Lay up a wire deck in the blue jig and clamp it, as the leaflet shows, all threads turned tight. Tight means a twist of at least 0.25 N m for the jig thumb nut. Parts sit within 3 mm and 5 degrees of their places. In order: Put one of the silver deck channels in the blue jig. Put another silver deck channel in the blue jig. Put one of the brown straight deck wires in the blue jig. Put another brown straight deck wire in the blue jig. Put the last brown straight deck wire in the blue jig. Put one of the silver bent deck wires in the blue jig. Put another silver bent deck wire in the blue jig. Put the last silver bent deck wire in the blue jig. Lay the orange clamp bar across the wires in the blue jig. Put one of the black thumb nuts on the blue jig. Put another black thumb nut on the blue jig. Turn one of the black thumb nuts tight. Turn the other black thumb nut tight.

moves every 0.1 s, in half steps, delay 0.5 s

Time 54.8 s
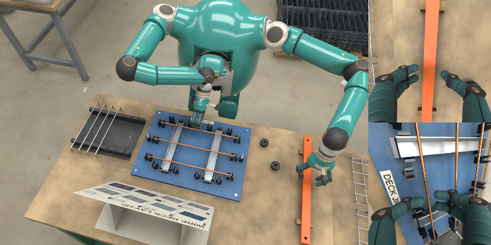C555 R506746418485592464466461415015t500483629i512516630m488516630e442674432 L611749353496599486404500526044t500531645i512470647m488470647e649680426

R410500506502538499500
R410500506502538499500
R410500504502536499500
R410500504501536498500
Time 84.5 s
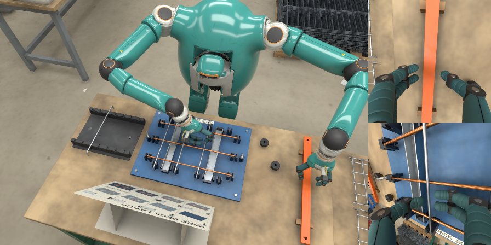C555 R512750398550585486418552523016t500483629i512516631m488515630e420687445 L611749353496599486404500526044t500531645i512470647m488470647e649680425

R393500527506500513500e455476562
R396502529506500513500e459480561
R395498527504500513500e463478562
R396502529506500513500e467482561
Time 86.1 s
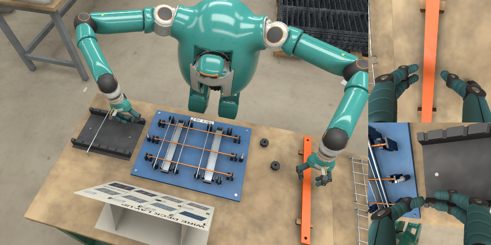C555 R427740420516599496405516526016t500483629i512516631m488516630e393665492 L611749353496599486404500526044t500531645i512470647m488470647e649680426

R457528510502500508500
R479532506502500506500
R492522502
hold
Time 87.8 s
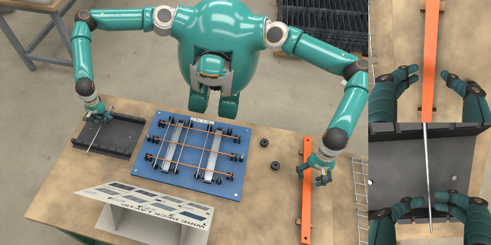C555 R397754428501600500404501527016t500483629i512516631m488516630e391668497 L611749353496599486404500526044t500531645i512470647m488470647e649680425

Rt500503500i500495500m500495500
Rt500503500i500495500m500495500
Rt500499500i500499500m500498500
Rt500502498i500498498m500499499
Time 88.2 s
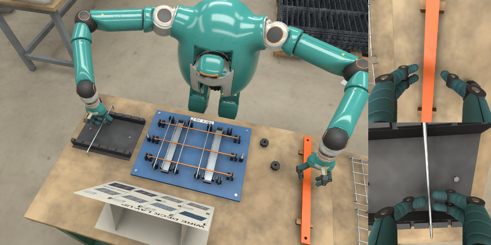C555 R397756428501600500404501527007t500488629i512511631m488512630e391668497 L611749353496599486404500526044t500531645i512470647m488470647e649680426

R500502500
Rt500504498i500497498m500498499
Ri500497499
R500498500
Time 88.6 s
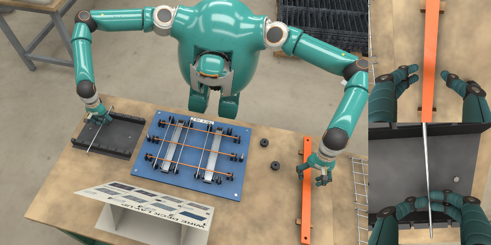C555 R397756428501600500404501527001t500490630i512508631m488508631e391668497 L611749353496599486404500526044t500531645i512470647m488470647e649680426

R500494500
R500488500
R500482500
R500472500t500505497i500496498m500497498
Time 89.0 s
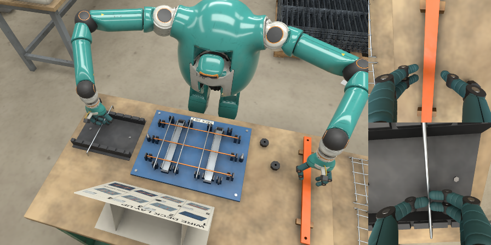C555 R397756428501600500404501527000t500490629i512507630m488507630e391668497 L611749353496599486404500526044t500531645i512470647m488470647e649680425

R501460498
R515446494
R533440491t500506496i500495497m500495497
R562452485
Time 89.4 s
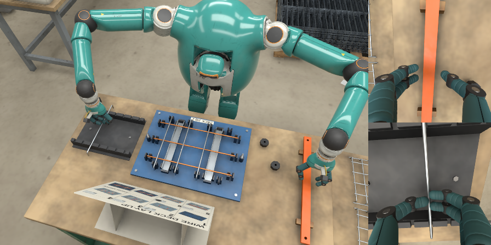C555 R397755428501600500404501527000t500490629i512507631m488507630e391668497 L611749353496599486404500526044t500531645i512470647m488470647e649680425

R587468478t500507496i500494497
R598486473
R604494469t500508495i500493496m500494497e510504445
R604500471e514504438
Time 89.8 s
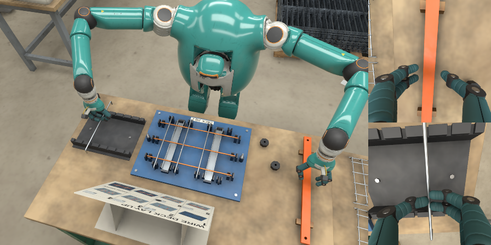C555 R398746427501600500404501527000t500490629i512507631m488507630e392665498 L611749353496599486404500526044t500531645i512470647m488470647e649680426

R607498473t500509494i500492495m500493496e517508433
R607502473e522512428
R604500471t500510493i500491495m500492496
R602498472498500499500
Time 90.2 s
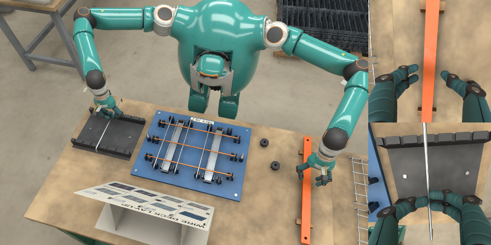C555 R415739423501600500404501527000t500490630i512507631m488507630e393664493 L611749353496599486404500526044t500531645i512470647m488470647e649680425

R605502473t500511492i500490494m500491495
R607500473
R604498471t500512492
R604500471t500513491i500489493m500490494e562504423
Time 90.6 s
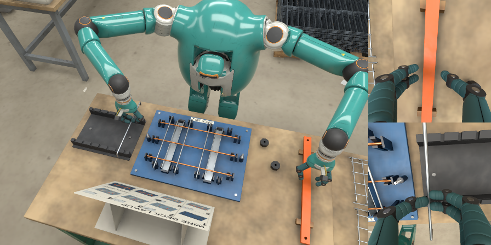C555 R440739417501600501404500527000t500490630i512507631m488507630e398667474 L611749353496599486404500526044t500531645i512470647m488470647e649680426

R604500471
R605500473498500501500
R605500473t500514490i500488493
R604500471t500515489i500488492m500489493
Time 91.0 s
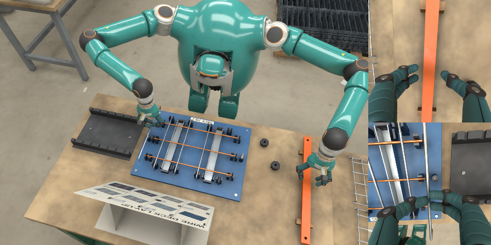C555 R460739411501600500404501527000t500490630i512507631m488507631e405669462 L611749353496599486404500526044t500531645i512470647m488470647e649680425

R605500473
R605500473
R605500473t500516488i500486491m500488492
R602500472
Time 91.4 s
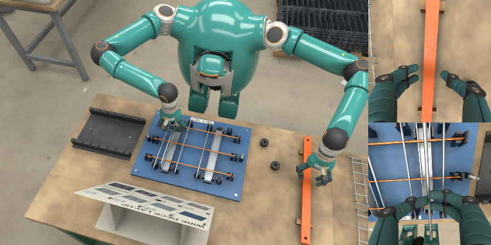C555 R485739405500600500404500527000t500490630i512507631m488507631e424671442 L611749353496599486404500526044t500531645i512470647m488470647e649680425

R598500473
R589502477t500517486i500485490m500487491
R576504481498500499500
R554510485
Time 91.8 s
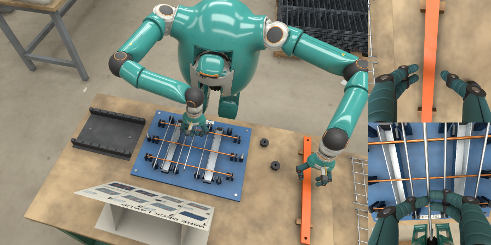C555 R508739399500600500404500527000t500490630i512507631m488507631e444673431 L611749353496599486404500526044t500531645i512470647m488470647e649680425

R537512490
R519510495
hold
hold
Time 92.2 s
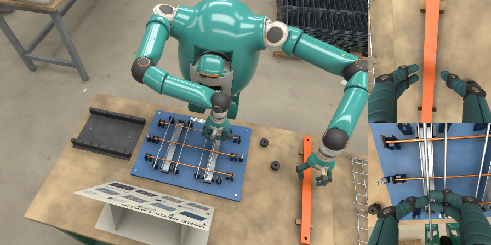C555 R528739394500600501404500527000t500490630i512507631m488507630e463674426 L611749353496599486404500526044t500531645i512470647m488470647e649680425

R500500500
hold
hold
hold
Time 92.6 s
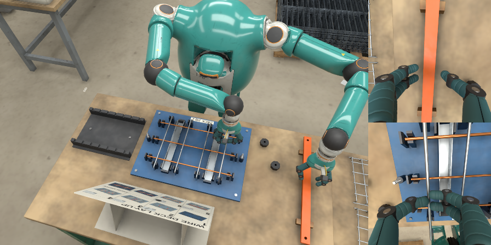C555 R535741392501600500404501527000t500490630i512507631m488507630e468675426 L611749353496599486404500526044t500531645i512470647m488470647e649680425

R500512500493500489500 L500510500
R498522501486498479500 L499520498
R496528501489498484500 L499526498
R498530501496500493500 L501526498
R502530499 L502528499
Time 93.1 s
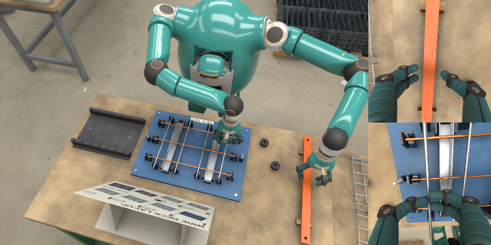C555 R535741392501600500404501527000t500490630i512507631m488507630e468676426 L611749353496599486404500526044t500531645i512470647m488470647e649680426

R502526499 L502528499t500496500i500504500m500504500
R500520500 L499520498t500488500i500512500m500512500
R498516501 L499514498i500512500
R500512500 L500508500t500497499i500503499m500503499
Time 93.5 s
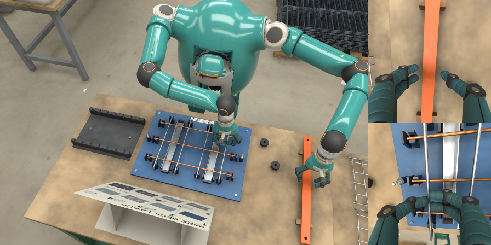C555 R535746392511599493404513526000t500490630i512507631m488507630e461679427 L611753352496599486404500526044t500531645i512470647m488470647e649682425

R500510500t500514490i500489493m500490494 L500506500t500489496i500508497m500508497
R500508500t500505497i500496498m500496498 Lt500478491i500516494m500516494
R500504500t500499500i500501500m500501500 Lt500472487i500521492m500521492
R500502500t500498500i500502500m500502500
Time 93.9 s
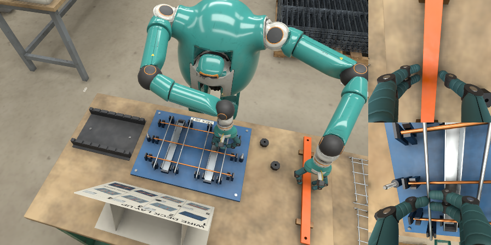C555 R535751392512599493404513526000t500490630i512507631m488507630e461682427 L611758352496599486404500526031t500524645i512476647m488476647e648684425

Rt500496500i500504500m500504500 Lt500473487i500521492m500522492
Rt500495500i500505500m500505500
Rt500492500i500508500m500507500
Rt500496500m500506500
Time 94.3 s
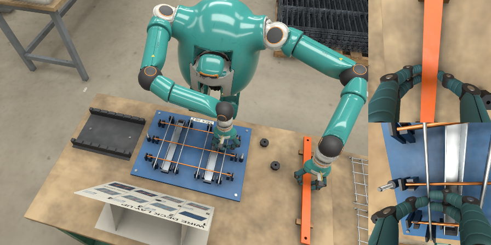C555 R535753392512599493404513526000t500490630i512507631m488507631e462684427 L611759352496599486404500526025t500521645i512479646m488479646e648685424

hold
R500496500 L502498499
R500482500501496502500i500500499 L502482499
R498462501503490503500 L500462500500504500500
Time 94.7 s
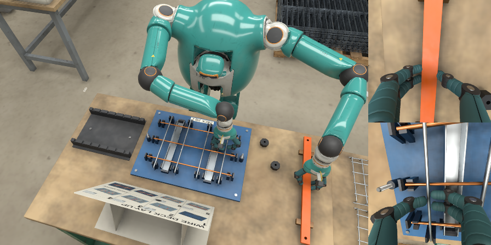C555 R535754392512599493404513526010t500485630i512512631m488512630e462684427 L611759352496599486404500526024t500520644i512480646m488480646e648685424

R494442502503480503500 L494434500498514501500
R485434504504474505500t500497500i500504500m500504500 L485418506498524501500
R465434508504468507500t500488499i500512500m500512500 L461418515500532500500
R445442513504466507500t500485501i500515500m500515500 L434430524500536500500
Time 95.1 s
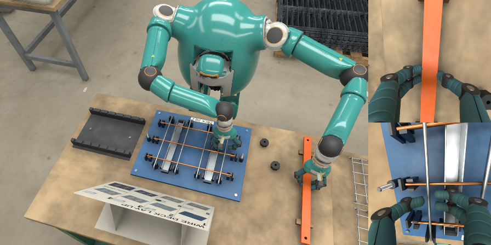C555 R535752392511599493404512525016t500483630i512516631m488516631e462683427 L611758352497599486404500526024t500520644i512480646m488480646e648685424

R428458516504464507500 L412456533500538500500
R417474517503464510500i500507500 L402480537500538500500
R414488518503466510500 L397492539502538499500
R414494518503466510500 L397496539502538499500
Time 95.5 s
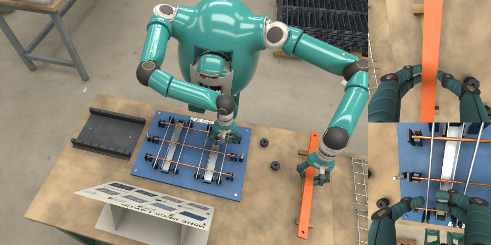C555 R533741392509600497401509510019t500481630i512517630m488518631e461677427 L609745353495599486408500538024t500520644i512479646m488480646e649680425

R413496516503464510500t500500499 L397498539501538502500
R411496516501464510500 L397498541501540502500
R412496518501466510500 L397498541500538500500
R412496520501466510500 L397498539500538500500
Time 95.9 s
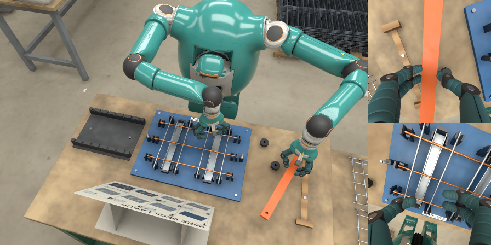C555 R514732396503600500402503481046t500467631i512531630m488531631e446670430 L587737361491599489424500565024t500520644i512479646m488480646e645679421

R412496518500464508500e438484540 L397498539500538500500e438514457
R414496518498464509500 L399498538500538500500e433512458
R412496518496466509500 L397498539501538502500e425514461
R412496518496466509500 L397498539501538502500e420512464
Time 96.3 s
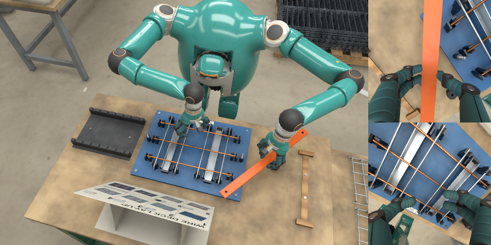C555 R498732399497600500409497458047t500467630i512531630m488531631e436669435 L568737369488599492443500582024t500520644i512480646m488480646e639683415

R412496518498464509500 L397498539500538500500
R412494518498464509500 L397498539500538500500
R412496518496466507500 L399498538500538500500
R412496520494466508500 L400498538500538500500
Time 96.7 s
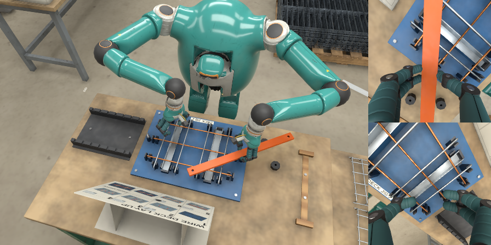C555 R476730403490599496426490434047t500467630i512531630m488531631e419665446 L542737378486599496472500596024t500520644i512480646m488480646e621687404

R412494520494464508500 L410500533500534500500
R412496520495464505500 L423502530501528502500
R412496518493464506500 L444508522501522502500
R412496518493464506500 L463512514500516500500
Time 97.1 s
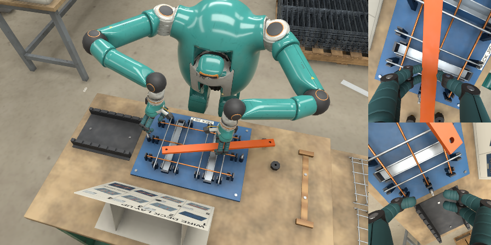C555 R457730407486599490446484417047t500467630i512531630m488531631e407664460 L520738386485599501500500600024t500520644i512480646m488480646e602689397

R412496520493464506500 L483508507500508500500
R414496520493466504500
R419498516493468504500 L500498500
R427502514493472504500
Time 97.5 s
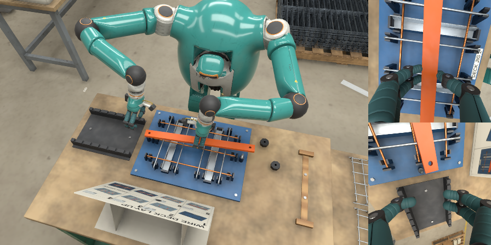C555 R440729410486597482468479408047t500467630i512531630m488531631e399663473 L505738392485599504521499598024t500520644i512480646m488480646e588690396

R443508512494476502500
R461510509496482501500
R481508505
hold
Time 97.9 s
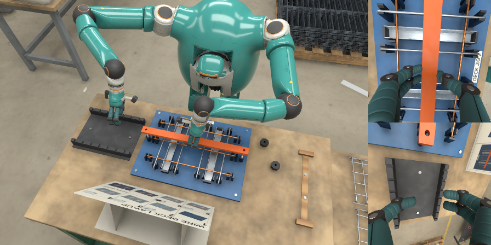C555 R419728414489595472496471404047t500467630i512531630m488531631e393660497 L501740394486599505526499597024t500520644i512480646m488480646e583691396

R500500500
hold
L500498500498502501500
L500506500496502499500
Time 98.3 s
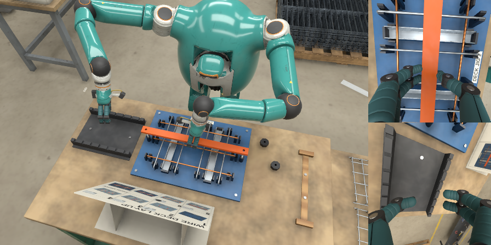C555 R410730416492594468509468406047t500467630i512531630m488531631e392659505 L501740394486599505526499597024t500520644i512480646m488480646e583691396

L500514500496500499500
L501516502496500499500
R500500500498498501500 L501514502
L500514500
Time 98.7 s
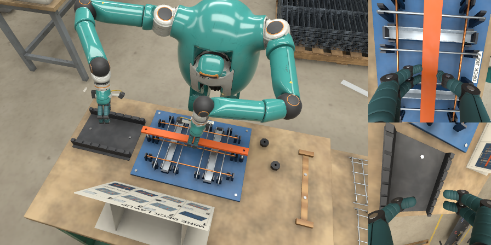C555 R410730416492594468509468406047t500467630i512531630m488531631e392659505 L501740394486599504526500596024t500520644i512479646m488480646e583691396

R501500502500500500500 L500516500
R500500500 L500516500
L498514501
L498512501
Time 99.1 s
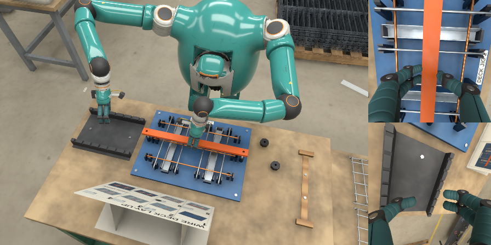C555 R410730416492594468509468406047t500467630i512531630m488531631e392659504 L501743394486599502527502596024t500520644i512480646m488480646e583692396

L498512501t500480492i500516495m500517494
L498510501t500493498i500506499m500506499
Lt500501500i500499500m500499500
L498500501t500502500i500498500m500498500
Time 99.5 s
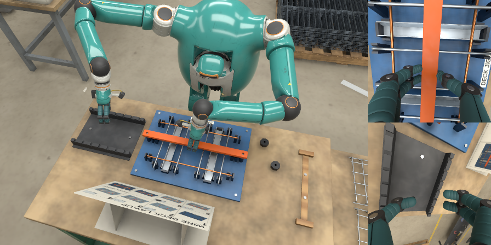C555 R410730416492594467509468406047t500467630i512531630m488531631e392659505 L501747394486599502527502596024t500520644i512480646m488480646e583694396

Lt500503500i500497500m500497500
Lt500503500i500497500m500497500
hold
Lt500502500i500498500m500498500
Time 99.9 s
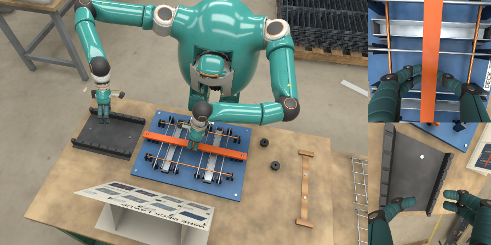C555 R410730416492594467509468406047t500467630i512531630m488531631e392659505 L501750394486599502527502596025t500521645i512479646m488479647e583695397

Lt500502500i500498500m500498500
L502500499
Lt500502501
L502500499
hold
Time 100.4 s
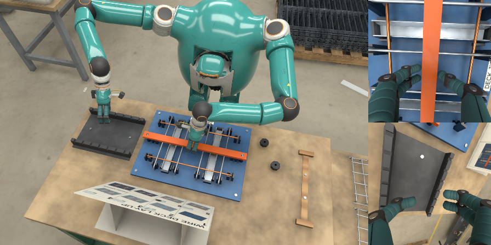C555 R410730416492594467509468406047t500467630i512531630m488531631e392659505 L500750394486599502527502596034t500526645i512475646m488475647e583695397

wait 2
L504484501501500502500t500505500i500495500m500495500
L511468501
L532462502501502504500
L557470503504502507500
L580482505505502509500
L595492507505504509500
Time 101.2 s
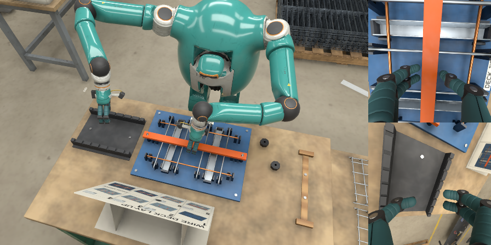C555 R410730416492594467509468406047t500467630i512531630m488531631e392659505 L501750394486599502527502596038t500528646i512473647m488473647e584695397

L602496507505504511500
L604500507505504511500
L604500507505504509500
L604500507505504509500
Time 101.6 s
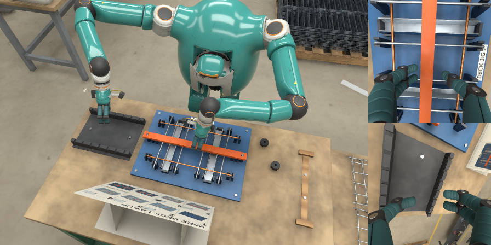C555 R410730416492594467509468406047t500467630i512531630m488531631e392659505 L510743394482598503527502596047t500533646i512469647m488469647e597693397

L604500507505504511500
L604502507505504511500
L604502507507504509500
L602502507507504509500
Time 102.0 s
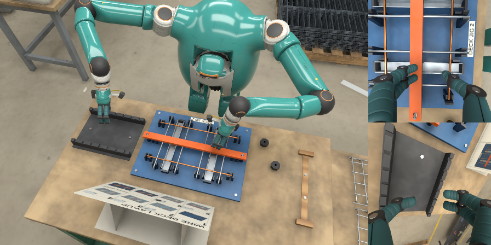C555 R410730416492594467509468406047t500467630i512531630m488531631e392659505 L532742396474596507530501595047t500533646i512469647m488469647e623692405

L600504508505504511500
L595510507505504511500
L579522507505504509500
L560534506504502507500
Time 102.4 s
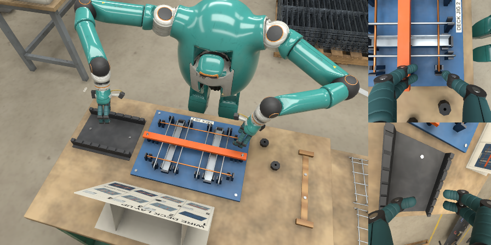C555 R410730416492594467509468406047t500467630i512531630m488531631e392659505 L554742397467594511533501595047t500533646i512469647m488469647e645686421

L532540504504502505500
L511536501
L501522502
L501508502500500500500
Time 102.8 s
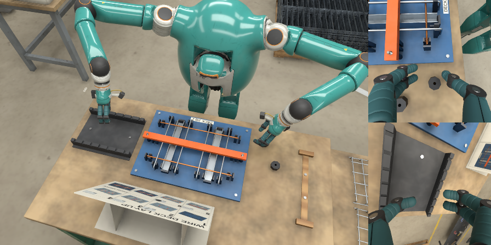C555 R410730416492594467509468406047t500467630i512531630m488531631e392659505 L574743399460590515535500594047t500533646i512469647m488469647e657676436

hold
hold
hold
L500504500500488500500
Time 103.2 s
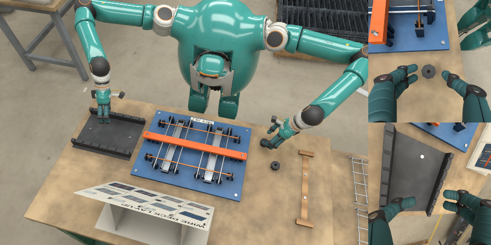C555 R410730416492594467509468406047t500467630i512531630m488531631e392659505 L580751400457588518536499593047t500533646i512469647m488469647e658677438

L498508501500478500500
L499510502500474500500
L499510504500472500500
L499510502500472500500
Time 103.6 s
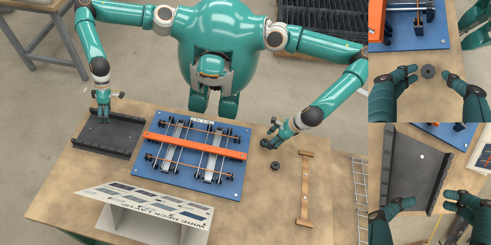C555 R410730416492594467509468406047t500467630i512531630m488531631e392659505 L580751400457588518536499593047t500533646i512469647m488469647e658677438

L499512502500474500500
L499518502500484500500
L496522501t500495500i500504500m500505500
L496520499t500494500i500505500
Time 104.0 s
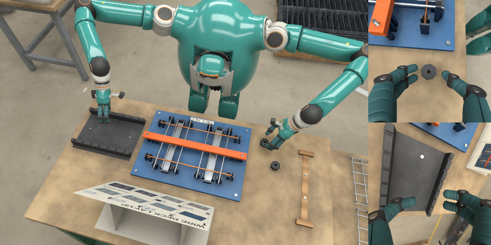C555 R410730416492594467509468406047t500467630i512531630m488531631e392659505 L580753401454589509518499598047t500533646i512469647m488469647e659674441

L498514499i500505500m500505500
L498510501t500494500i500505500m500505500
L500506500i500505500m500505500
L500504500500498500500t500492498i500505499m500506499
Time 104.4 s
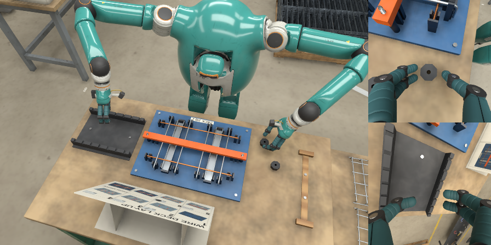C555 R410730416492594467509468406047t500467630i512531630m488531631e392659505 L580756401454589504506499600047t500533646i512469647m488469647e659673442

Lt500484495i500511497m500512497
Lt500483494i500511497m500512496
Lt500486495
L500496500t500490497i500509498m500509498
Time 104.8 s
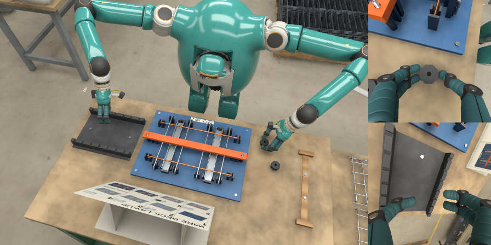C555 R410730416492594467509468406047t500467630i512531630m488531631e392659505 L579759401454589504506499600034t500526646i512474647m488475647e659676441

L500480500t500491497i500508498m500508498
L500460500t500492497i500507498
L496440501500496500500t500492498m500507498
L490426501500492500500t500492498i500506499
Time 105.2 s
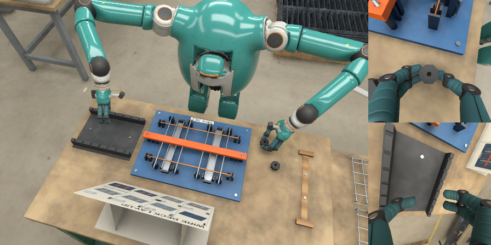C555 R410730416492594467509468406047t500467630i512531630m488531631e392659505 L579759401454589503505499600029t500523645i512476646m488477646e659677441

L468422503500490500500
L441424504500488500500
L414448505500488500500e483534455
R500500500 L400474505500488500500t500492498
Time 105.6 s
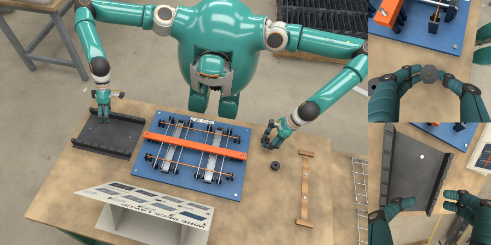C555 R410730416492594467509468406047t500467630i512531630m488531631e392659505 L579754401454589503505499600030t500523645i512476646m488476647e659673442

L392490507501488502500t500493498i500505499m500506499
L390498508501486502500
L390498508500486500500t500494498m500505499
L388498508500486500500i500504499
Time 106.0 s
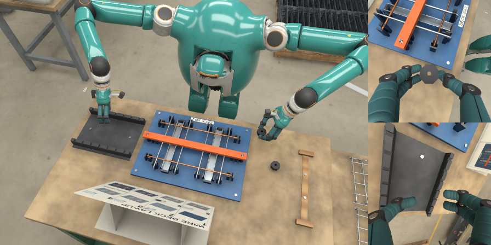C555 R410730416492594467509468406047t500467630i512531630m488531631e392659505 L570738401454589499497499600030t500524645i512476647m488476647e659667442

L390500506500486500500t500495499
L391500505500486500500m500504499
L390500508501488502500m500505499
L390500508501488502500
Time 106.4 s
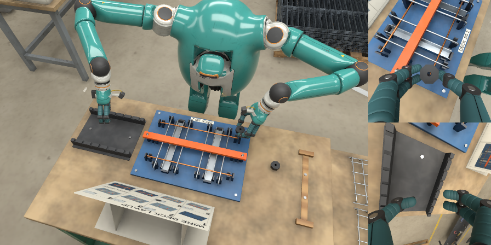C555 R410730416492594467509468406047t500467630i512531630m488531631e392659505 L544736403454589494486499599030t500524645i512476647m488476647e644687420

L390500508500486500500i500503499m500504499
L390498508498486501500t500496499
L390498508498486501500m500503499
L392500507500488500500i500502499
